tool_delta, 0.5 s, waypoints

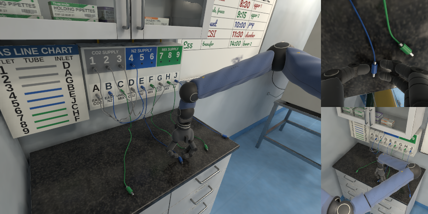R 145 624 633, 2 100 -7, 96 0 28, 22, tips 0 -23 158, 15 22 160, -15 22 160. Base. Camera 644, 3 47 88, 100 -7 0

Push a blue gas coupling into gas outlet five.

R501501517501500500501i500500500m500500500 B500500500
